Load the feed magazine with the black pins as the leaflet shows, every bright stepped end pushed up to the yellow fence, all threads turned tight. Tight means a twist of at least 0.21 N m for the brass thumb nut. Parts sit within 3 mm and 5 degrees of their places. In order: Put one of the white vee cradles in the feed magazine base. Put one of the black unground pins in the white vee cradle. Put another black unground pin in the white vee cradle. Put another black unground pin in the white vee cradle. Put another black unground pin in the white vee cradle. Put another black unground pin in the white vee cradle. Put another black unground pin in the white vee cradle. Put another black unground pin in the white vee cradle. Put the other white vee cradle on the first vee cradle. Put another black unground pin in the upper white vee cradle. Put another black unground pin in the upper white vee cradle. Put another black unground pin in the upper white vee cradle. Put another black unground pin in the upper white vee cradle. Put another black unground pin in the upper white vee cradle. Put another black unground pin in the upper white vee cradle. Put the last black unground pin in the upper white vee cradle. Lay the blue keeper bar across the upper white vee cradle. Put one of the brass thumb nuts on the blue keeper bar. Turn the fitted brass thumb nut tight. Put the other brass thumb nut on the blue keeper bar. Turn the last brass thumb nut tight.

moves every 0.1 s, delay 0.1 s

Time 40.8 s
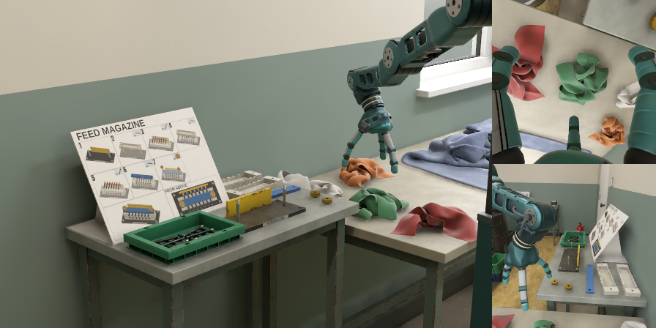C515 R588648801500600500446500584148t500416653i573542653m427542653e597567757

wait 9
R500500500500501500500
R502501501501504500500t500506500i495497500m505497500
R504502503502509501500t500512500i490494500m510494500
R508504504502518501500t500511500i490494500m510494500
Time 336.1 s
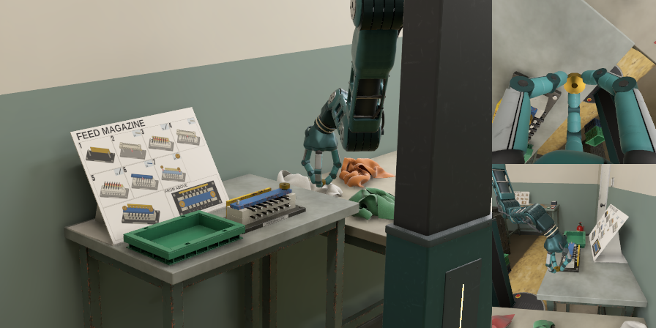C515 R547656781500600501577501436023t500481652i518510652m483510651e563605704

R466494455499464500500
R462495456499462500500
R460495456498462500500
R459496458498462500500
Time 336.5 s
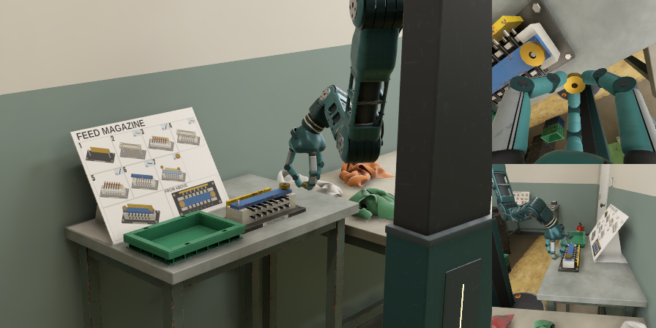C515 R535653763500600502598500480023t500481652i518510652m483510651e561608694

R457497461499462500500
R453498467499462500500
R449498473499462501500
R446499480500464501500
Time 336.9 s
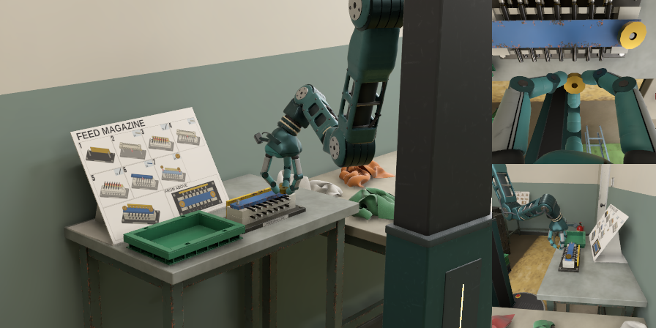C515 R518651747501600501595499533023t500481652i518510652m483510651e556609692

R447500485500468501500
R454500489500474501500
R463499491500481501500
R476499494499489500500
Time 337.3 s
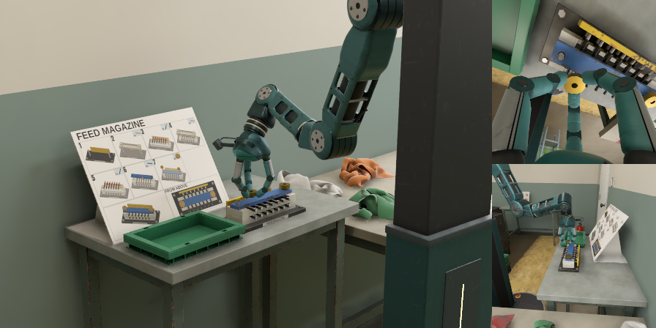C515 R497651740500600502571499571023t500481652i518510652m483510651e545605697

R487499497498495500500
R495500499498498500500
hold
R500500500500500500500
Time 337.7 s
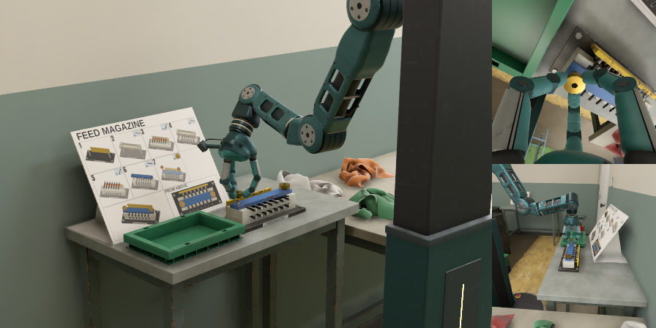C515 R490651738500600500563500578023t500481652i518510652m483510651e540602700

hold
hold
hold
R501502500
R501504500
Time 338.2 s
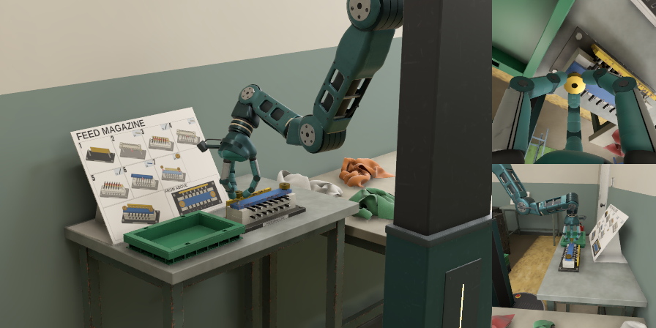C515 R490651738500600500562500578023t500481652i518510652m483510651e540602700

R501506500
R500506500
R500505500
R500503500
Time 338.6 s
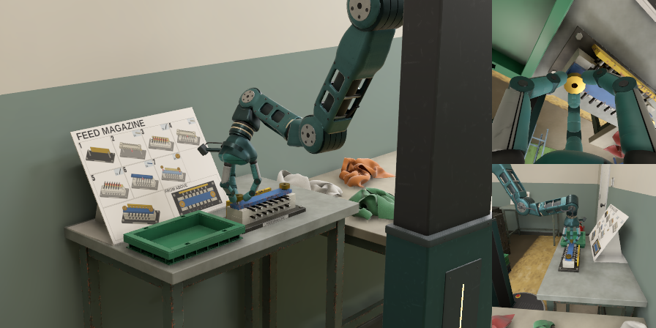C515 R490654738500600500562500578023t500481652i518510652m483510651e540603699

R500502500
hold
hold
R500500500500517500500
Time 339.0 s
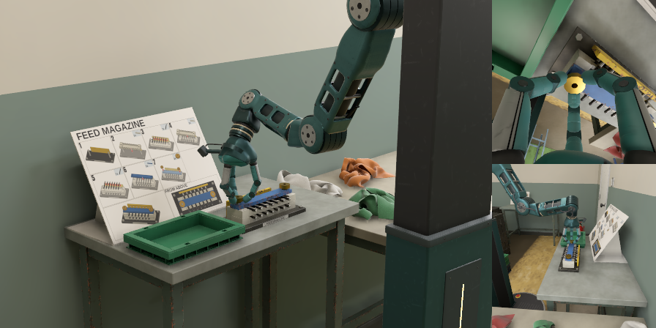C515 R490654738500600500563500578023t500481652i518510652m483510651e540603699

R500500500500533500500
R501500500500542500500
R501500500501543500500
R501500500501543500500
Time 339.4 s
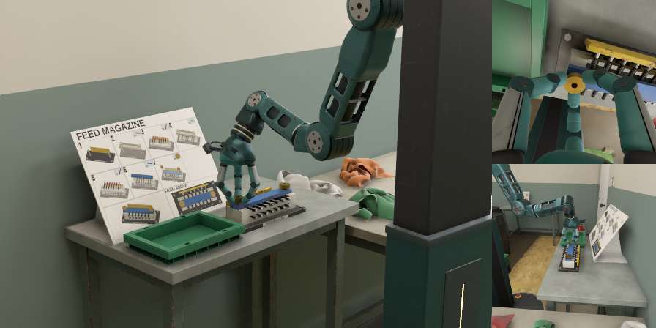C515 R490654738500600500590500543023t500481652i518510652m483510651e544606695

R501500500500542500500
R501500500500542500500
R501500500501540500500
R501500500501526500500
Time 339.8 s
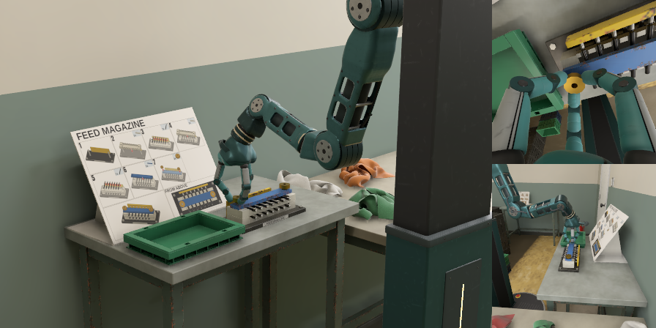C515 R490654738500600500599500485022t500481652i518510652m483510651e548609687

R501500500501511500500i480487488
Ri480487488
Ri480487488
Rt500512495i485490492m515492493
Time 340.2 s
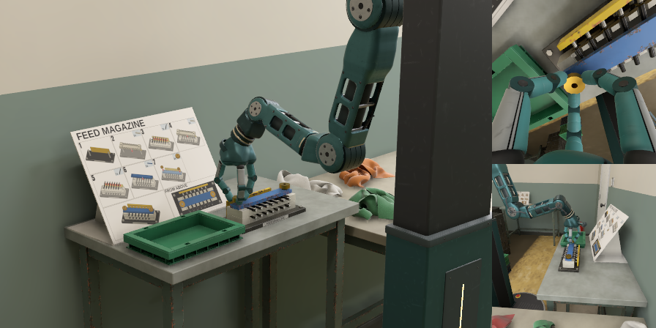C515 R490654738500600501595500469023t500481652i518510652m483510652e550610684

Rt500504498i495497498m505497498
Rt500499500i501500500m499500500
Rt500499500
Rt500499500i501501500m499501500
Rt500498500i502501500m498501500
Rt500494500i505503500m495503500
Rt500490500i507504500m493504500
R500500500t500492500
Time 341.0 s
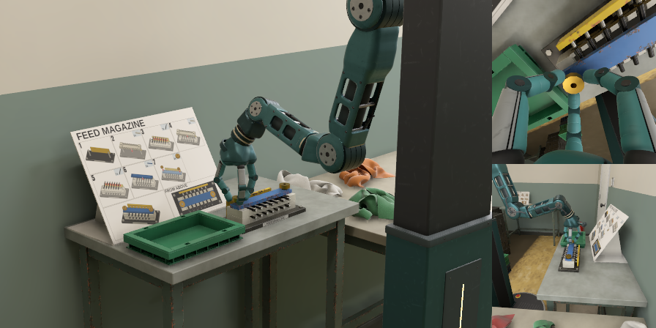C515 R490654738500600501595500469031t500476652i521512652m479512652e550610684

Rt500496500m496502500
hold
R503500499
R507500500
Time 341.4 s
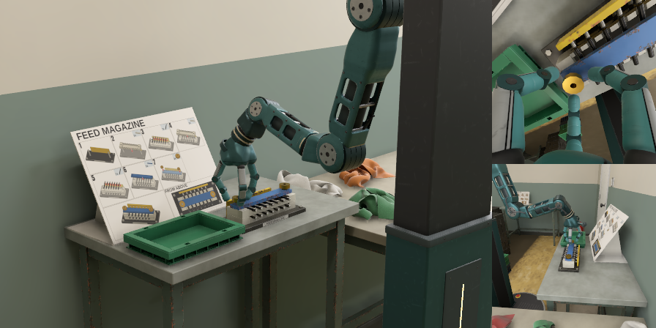C515 R490654738500600501595500469045t500468652i526515652m474515652e550610684

R513500503
R517501507i501500500
R518501507
R518501504
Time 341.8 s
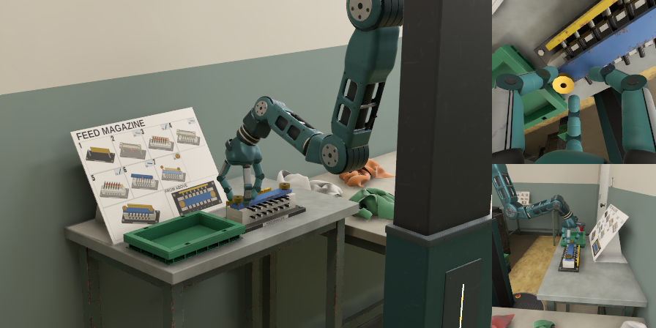C515 R495654740500600501595500469047t500466653i527515652m473515652e552610683

R518500497t500505499
R516500490t500506499
R511500484t500507499
R505500480
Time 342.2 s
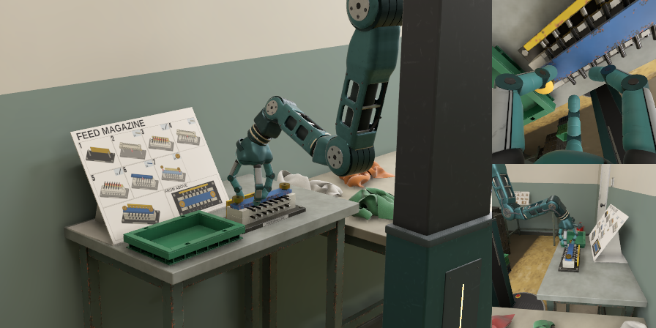C515 R501655740500600501595500469047t500466653i527516652m473515652e555611681

R496501478
R488501482
R483500491t500498500
R481500498t500496501
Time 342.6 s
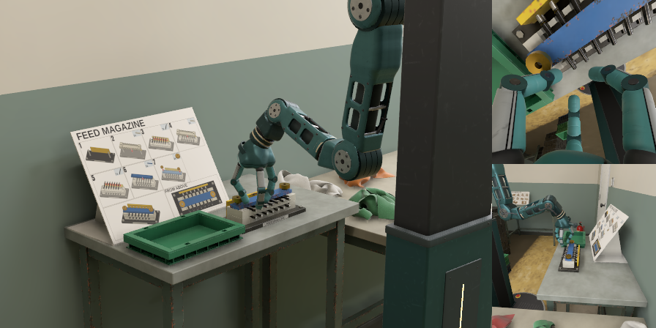C515 R501655733500600501595500469042t500474651i527516652m473515652e557612676

R482501506t500493501
R485500512t500492502
R491500517t500491502
R496499521t500491502
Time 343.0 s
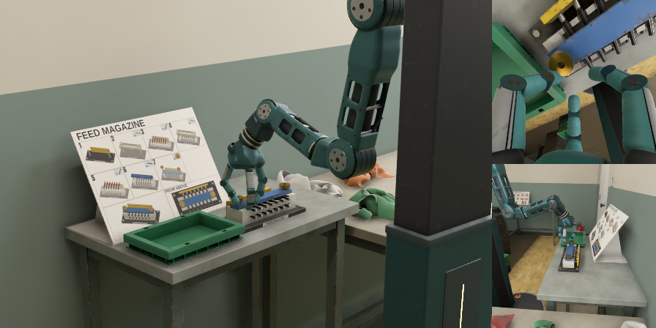C515 R495655732500600500595500470042t500473651i527516652m473515652e554611679

R504500522t500496501
R510500518
R515500511t500502500
R516499503500500500500t500504500
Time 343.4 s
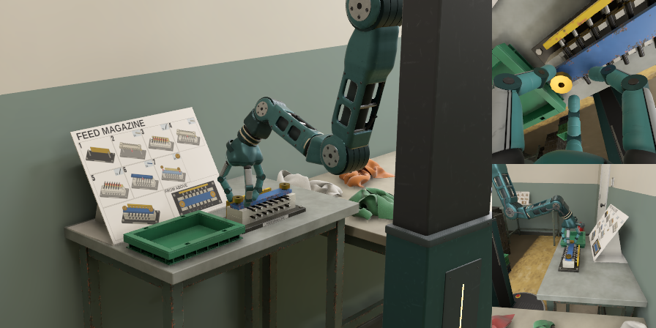C515 R495655740500600500595500470049t500463653i527516652m473515652e552610683

R516500496t500504500
R514501490t500505499
R511501484t500507499
R505501479
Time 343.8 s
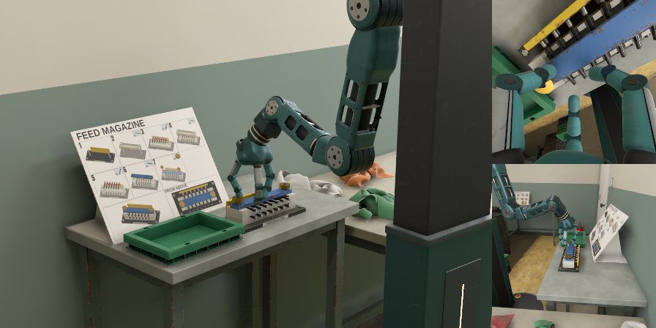C515 R501655740500600501595500469048t500464654i527516652m473515652e555611681

R496501477t500504499
R488501481
R482501489t500498500
R480501497t500495501
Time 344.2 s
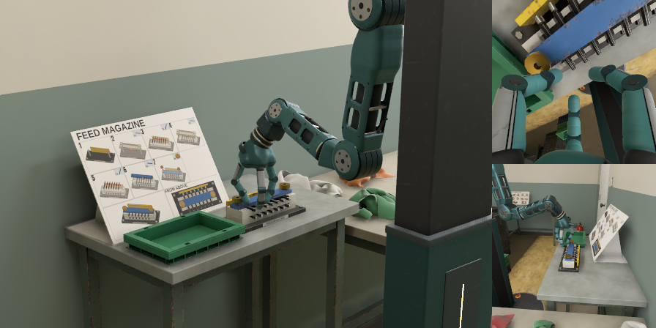C515 R502655733500600501595500469042t500474651i527516652m473515652e557612676

R482500506t500495501
R486500513t500493502
R491500517t500493502
R496499521t500492502
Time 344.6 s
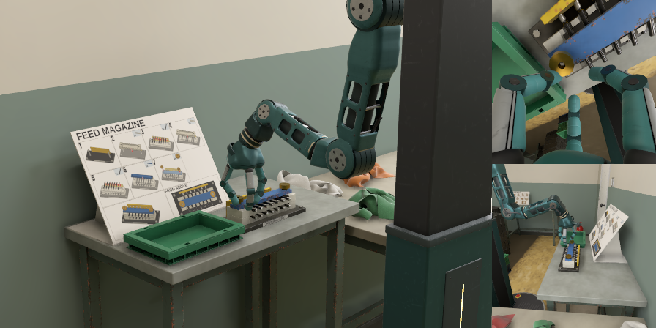C515 R495655732500600499595499470043t500473651i527516652m473515652e554611679

R504500522t500496501
R511500518
R515500511t500502499
R516499503t500503499
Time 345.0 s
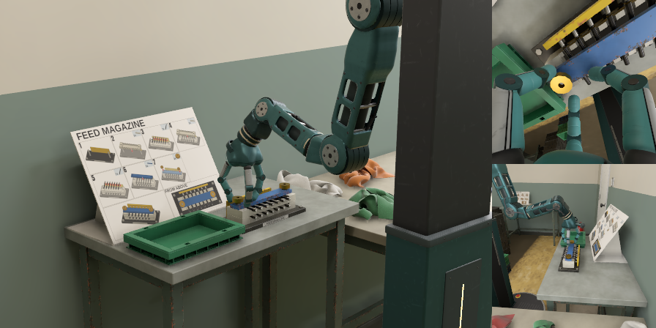C515 R495655740500600500595500470049t500464654i527516652m473515652e552610683

R516500495t500504499
R514500490t500504499
R510501484t500506499
R505501480t500506499
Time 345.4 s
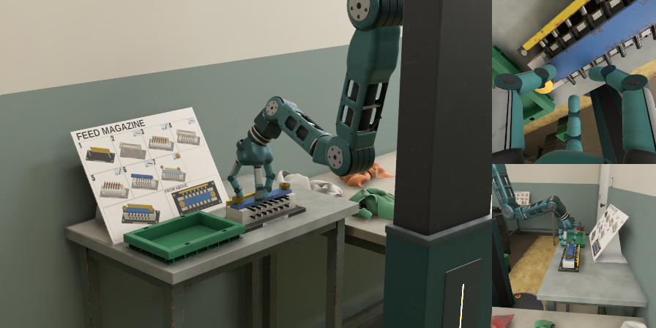C515 R501655740500600501595500469048t500465653i527516652m473515652e555611681

R496501477
R488501481
R482501488
R480501497t500496501
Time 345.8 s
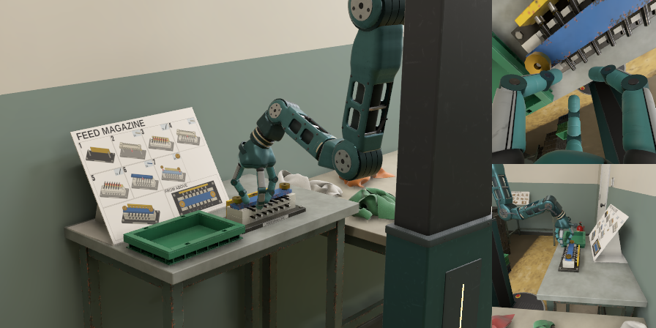C515 R502655733500600501595500469042t500473651i527516652m473515652e557612676

R481501506t500494501
R485500512t500493502
R490500517t500492502
R496499521t500492502
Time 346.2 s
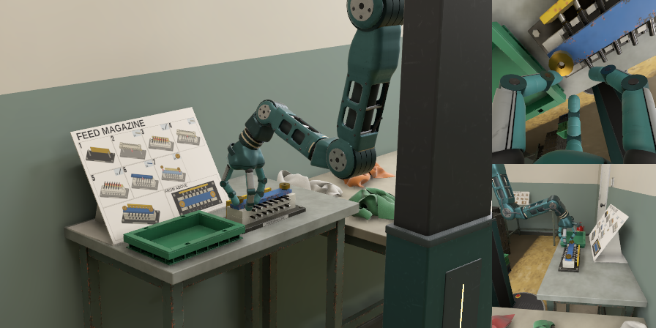C515 R495655732500600499595499470042t500473651i527516652m473515652e554611679

R504500523t500495501
R510501518
R515500511t500502500
R516499503t500503500
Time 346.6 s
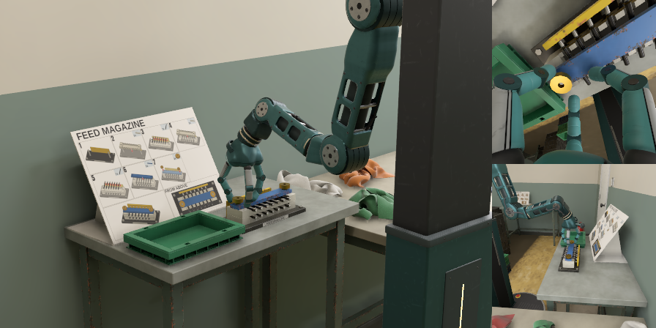C515 R495655740500600500595500470049t500463653i527516652m473515652e552610683

R516499496t500505500
R514500490
R510501484t500506499
R504501480t500506498
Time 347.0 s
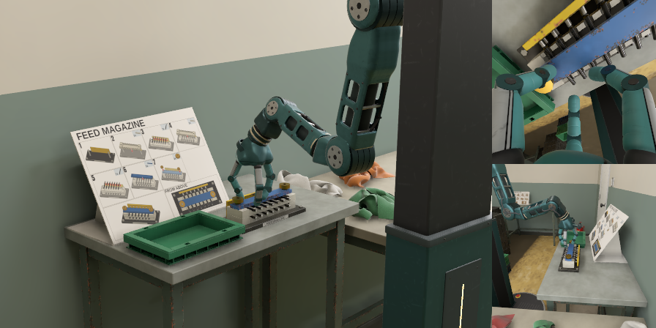C515 R501655740500600501595500469048t500465654i527516652m473515652e555611681

R496501478
R488501481
R482501489t500497501
R480501497
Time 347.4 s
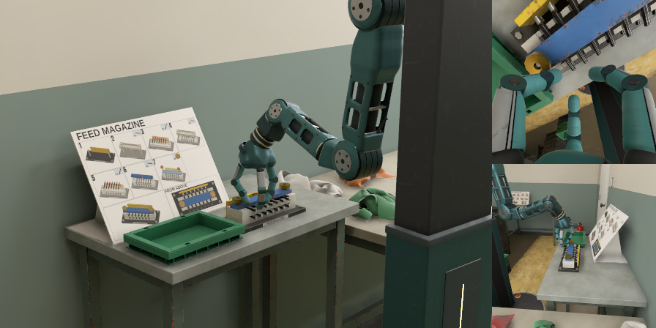C515 R502655733500600501595500469042t500474651i527516652m473515652e557612676

R482500506t500495501
R485500512t500493502
R490499517t500492502
R494499521t500492502
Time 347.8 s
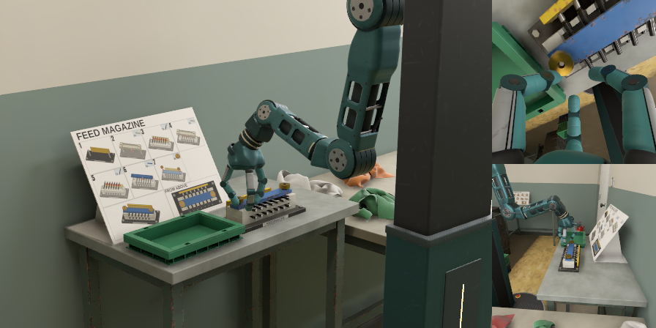C515 R495655732500600499595499470043t500473651i527516652m473515652e554611679

R494500519t500496501
R491500512
R491499504t500502499
Rt500504499
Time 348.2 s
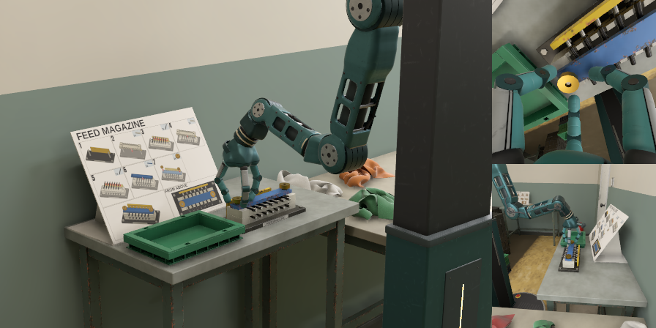C515 R491655739500600500595500470048t500465653i527516652m473515652e550610684

hold
hold
R504500499
R509500498
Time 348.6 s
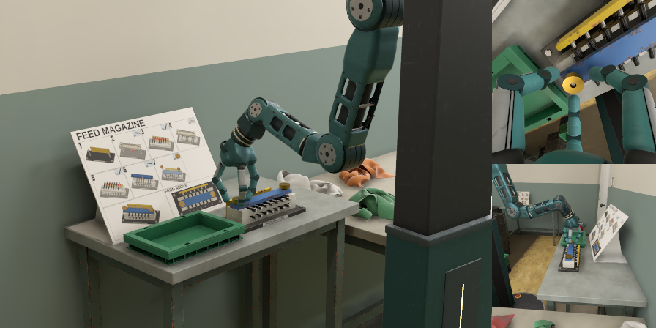C515 R490655738500600500595500470046t500468653i527516652m473515652e550610684

R512500502
R514500506
R516500507
R518501504
